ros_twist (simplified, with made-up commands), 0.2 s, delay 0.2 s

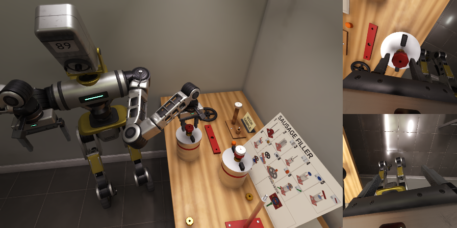R 295 -171 363, 0 0 -100, 0 -100 0, 110. L 278 380 203, 1 2 -100, -7 -100 -2, 53. Base. Camera 864 66 891, -69 26 -67, 37 93 -1

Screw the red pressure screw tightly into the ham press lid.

right_twist: {linear: {x: 0.000, y: 0.000, z: 0.000}, angular: {x: 0.00, y: 0.00, z: 0.00}}
right_gripper: {position: 0.110}
left_twist: {linear: {x: 0.001, y: -0.001, z: 0.001}, angular: {x: 0.00, y: -0.02, z: 2.09}}
left_gripper: {position: 0.053}
cmd_vel: {linear: {x: 0.000, y: 0.000}, angular: {z: 0.00}}
